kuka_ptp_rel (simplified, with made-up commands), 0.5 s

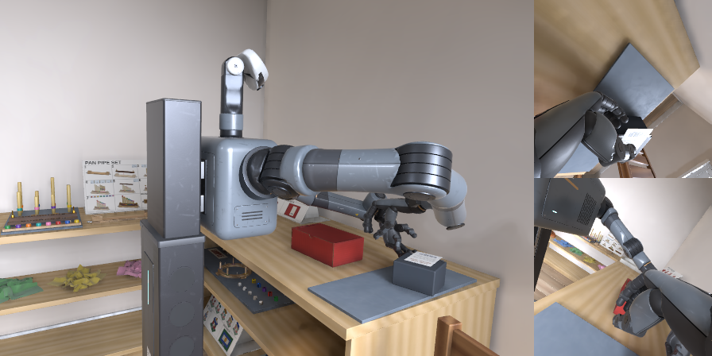R joints 62 88 -79 104 -24 67 88, 430 -173 936, -20 32 -92, -8 93 35, 14, tips 17 31 124, 25 62 124, 6 62 125, -13 40 66. L joints 68 8 -50 19 -66 74 -96, 646 -145 862, -20 -98 0, 1 -1 100, 39, tips 17 -19 123, 26 -75 125, 6 -75 124, -13 -40 67. Torso joints 573. Base. Camera -354 -895 1216, 50 86 -13, 87 -50 3

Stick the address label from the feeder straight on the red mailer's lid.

R: GRIP(14.7)
L: PTP_REL {A1 2.15, A2 -5.12, A3 0.11, A4 -11.13, A5 1.83, A6 0.70, A7 -6.79}
L: GRIP(39.5)
